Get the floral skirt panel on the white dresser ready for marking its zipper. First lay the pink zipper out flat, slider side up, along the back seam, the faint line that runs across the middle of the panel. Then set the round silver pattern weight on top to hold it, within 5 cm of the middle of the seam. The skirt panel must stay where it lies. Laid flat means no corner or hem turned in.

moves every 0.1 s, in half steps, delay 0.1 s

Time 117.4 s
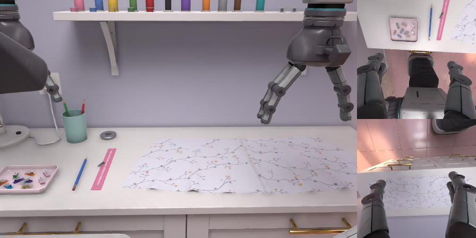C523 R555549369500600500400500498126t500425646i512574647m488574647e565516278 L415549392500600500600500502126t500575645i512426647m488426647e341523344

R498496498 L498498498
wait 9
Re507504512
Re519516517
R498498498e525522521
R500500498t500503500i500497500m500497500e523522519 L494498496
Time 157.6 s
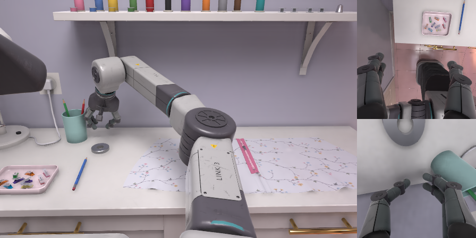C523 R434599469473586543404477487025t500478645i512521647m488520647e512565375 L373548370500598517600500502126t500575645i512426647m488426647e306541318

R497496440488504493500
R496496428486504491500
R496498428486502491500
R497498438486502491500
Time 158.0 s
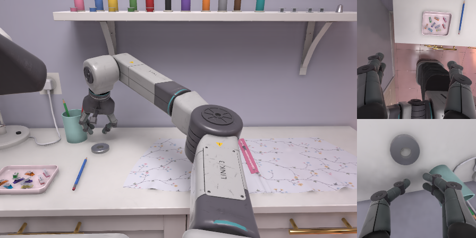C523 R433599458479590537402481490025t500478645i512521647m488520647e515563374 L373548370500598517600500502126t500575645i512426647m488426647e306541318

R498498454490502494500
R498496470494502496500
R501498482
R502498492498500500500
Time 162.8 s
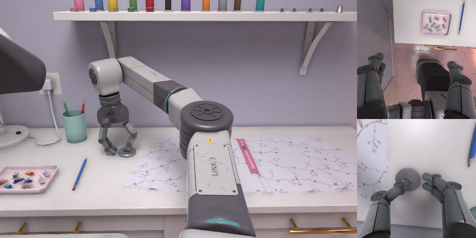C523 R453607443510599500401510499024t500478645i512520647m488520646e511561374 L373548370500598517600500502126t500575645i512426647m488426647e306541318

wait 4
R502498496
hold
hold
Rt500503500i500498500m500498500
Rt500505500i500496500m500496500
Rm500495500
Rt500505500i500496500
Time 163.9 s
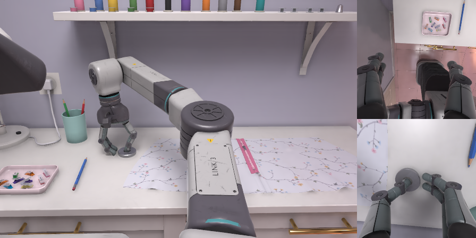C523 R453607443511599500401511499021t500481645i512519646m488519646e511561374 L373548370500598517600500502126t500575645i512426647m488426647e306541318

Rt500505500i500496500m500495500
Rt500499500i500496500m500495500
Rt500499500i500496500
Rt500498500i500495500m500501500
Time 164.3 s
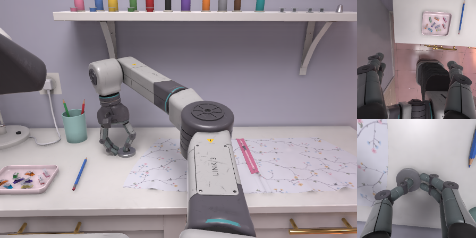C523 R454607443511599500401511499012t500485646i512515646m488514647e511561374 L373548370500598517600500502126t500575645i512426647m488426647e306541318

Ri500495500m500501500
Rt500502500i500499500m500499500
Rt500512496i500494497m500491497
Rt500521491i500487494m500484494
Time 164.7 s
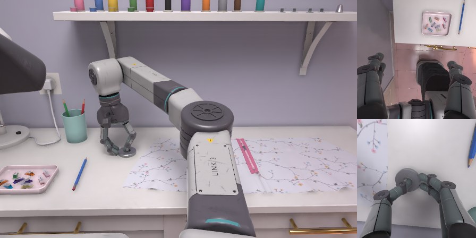C523 R453607443511599500401511499013t500483646i512512647m488514647e511561374 L373548370500598517600500502126t500575645i512426647m488426647e306541318

Rt500525487i500482491m500481491
R502492498t500521489i500483492m500484492
R502484498t500517492i500484493m500484494
R508476496i500489495m500488495
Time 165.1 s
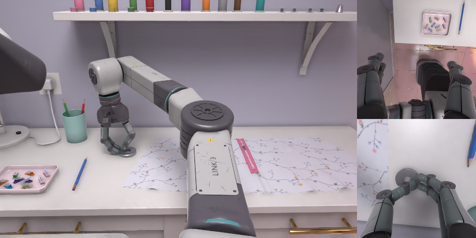C523 R453607443511599500401511499000t500491643i512508645m488508645e511561374 L373548370500598517600500502126t500575645i512426647m488426647e306541318

R516462495t500514493
R536462494
R560472493
R582484492t500517491i500488495m500487494
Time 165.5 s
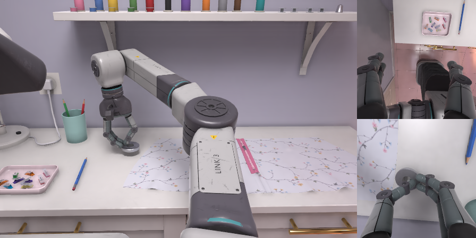C523 R457601443511599500401511499000t500490644i512507645m488507645e514558374 L373548370500598517600500502126t500575645i512426647m488426647e306541318

R598492493t500518490i500487494m500486493
R603496491t500519489i500486493
R605494489t500520489m500485493
R607494489t500521488i500485492m500484492
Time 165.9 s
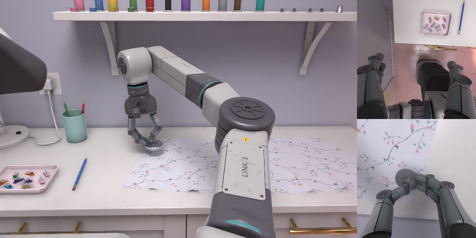C523 R477600442510599500401510499000t500490644i512507645m488507645e531558370 L373548370500598517600500502126t500575645i512426647m488426647e306541318

R607496491
R607496491t500522487i500484492m500483491
R607496491
R607496491
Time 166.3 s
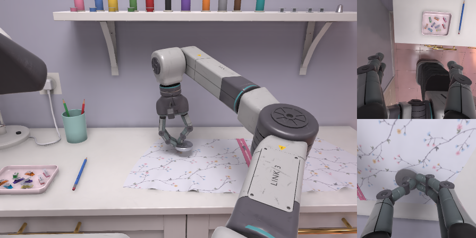C523 R500599440510599500401510498000t500490644i512507645m488507645e547560364 L373548370500598517600500502126t500575645i512426647m488426647e306541318

R605496489
R607494489
R605494491
R592496493
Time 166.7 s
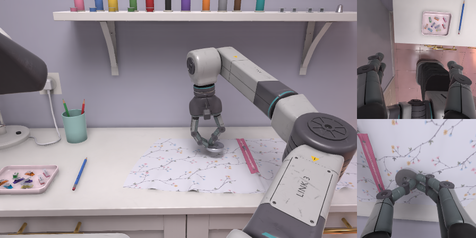C523 R523599438510599500401510499000t500490644i512507645m488507645e559561356 L373548370500598517600500502126t500575645i512426647m488426647e306541318

R580496492e521498481
R566496493500500498500
R552496495
R532504496
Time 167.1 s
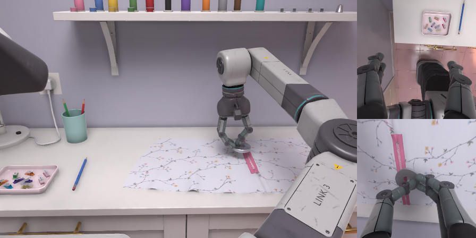C523 R542599437510599500401510498000t500490644i512507645m488507645e566561350 L373548370500599517600500502126t500575645i512426647m488426647e306541318

R516510497
R504506496
R500498498
hold
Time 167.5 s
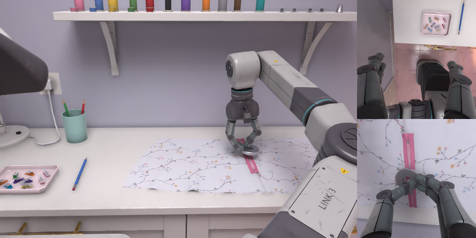C523 R546601437511599500401511498000t500490644i512507645m488507645e568562348 L373548370500598517600500502126t500575645i512426647m488426647e306541318

hold
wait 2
R496496498
hold
hold
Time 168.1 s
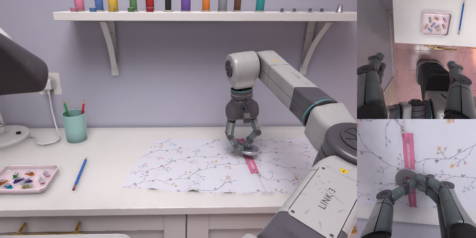C523 R546601437511599500401511498000t500490644i512507645m488507645e568562348 L373548370500598517600500502126t500575645i512426647m488426647e306541318

hold
R498502498
R496508498
R498512498
R498512498
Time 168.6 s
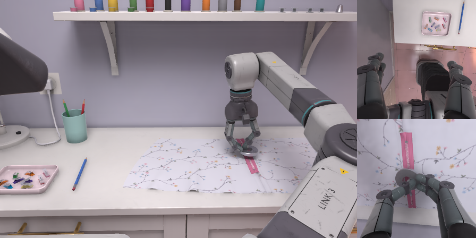C523 R546602437511599500401511498000t500490644i512507645m488507645e568563348 L373548370500598517600500502126t500575645i512426647m488426647e306541318

R498510496
R498508498
R500504498
R500502498
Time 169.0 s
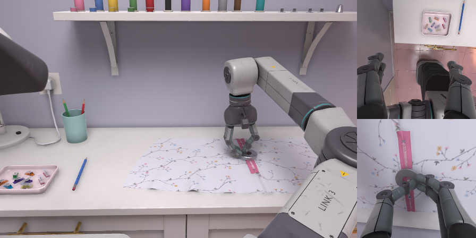C523 R545605437511599500401511498000t500490644i512507645m488507645e568564348 L373548370500598517600500502126t500575645i512426647m488426647e306541318

hold
hold
hold
Rt500515492i500490495m500489495
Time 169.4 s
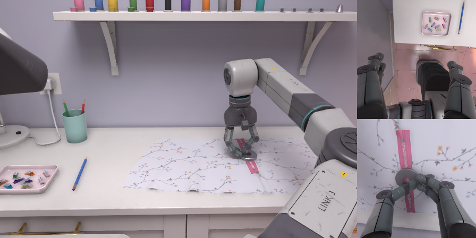C523 R545606437511599500401511498000t500490644i512507645m488507645e568564348 L373548370500598517600500502126t500575645i512426647m488426647e306541318

Rt500502498i500502499m500502499
Rt500492501i500511501m500510501
Rt500490502i500512502m500512502
Rt500488503i500511502m500511502
Rt500494501i500505501m500505501
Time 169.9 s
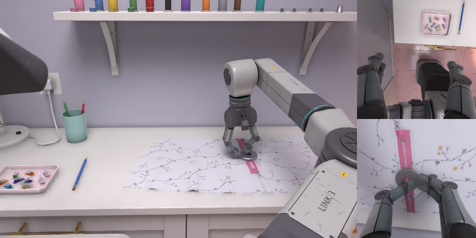C523 R545606437511599500401511498012t500485644i512514645m488514646e568564348 L373548370500598517600500502126t500575645i512426647m488426647e306541318

Rt500498500
Rt500501500
R500488498
R498476496
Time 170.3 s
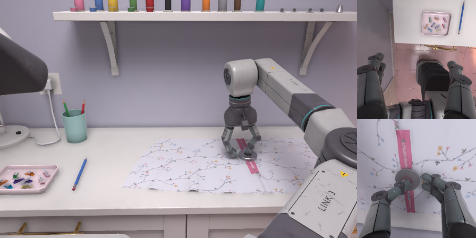C523 R545606437511599500401511498022t500479645i512519646m488519647e568564348 L373548370500598517600500502126t500575645i512426647m488426647e306541318

R496460492502500500500
R493448486
R480442465506500500500
R465442444512500501500
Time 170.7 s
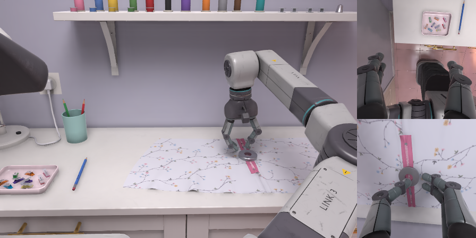C523 R545600436511599501401511499021t500480646i512519646m488519647e568562348 L373548370500598517600500502126t500575645i512426647m488426647e306541318

R457444430516500501500
R457448430514500501500
R461454436512500501500
R469462448510500501500e511490481
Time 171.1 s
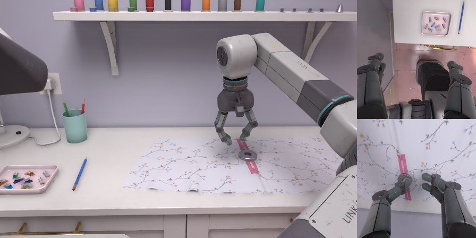C523 R536587423511599512401511499021t500480646i512519646m488519647e575560339 L373548370500598517600500502126t500575645i512426647m488426647e306541318

R478474463506500500500
R485482475504500500500
R493492486
hold
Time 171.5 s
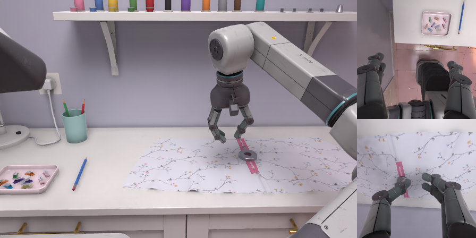C523 R531582414511598518401511500021t500480646i512519646m488519647e578559334 L373548370500598517600500502126t500575645i512426647m488426647e306541318

hold
hold
hold
hold
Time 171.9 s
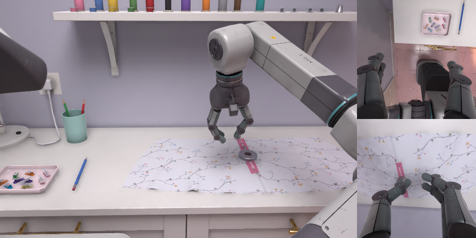C523 R531581414511598518401511500021t500480646i512519646m488519647e578559334 L373548370500598517600500502126t500575645i512426647m488426647e306541318

hold
hold
hold
hold
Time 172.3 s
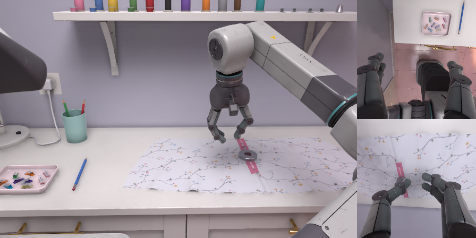C523 R531581414511598518401511500021t500480646i512519646m488519647e578559334 L373548370500598517600500502126t500575645i512426647m488426647e306541318

hold
hold
hold
hold
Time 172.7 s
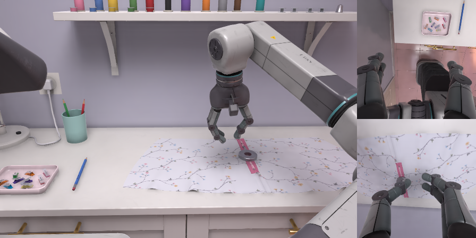C523 R531581414511598517401511500021t500480646i512519646m488519647e578559334 L373548370500598517600500502126t500575645i512426647m488426647e306541318

done
